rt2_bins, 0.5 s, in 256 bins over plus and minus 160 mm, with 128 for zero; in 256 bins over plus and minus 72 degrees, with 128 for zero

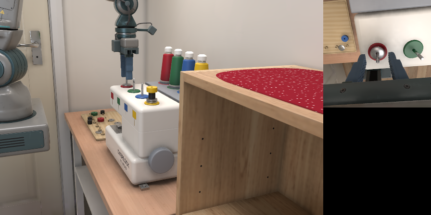R 430 -80 965, 0 0 -100, 1 -100 0, 41. Camera 114 -1116 1160, 38 88 -27, 92 -39 2

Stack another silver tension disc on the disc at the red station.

0 139 200 111 128 128 128 160
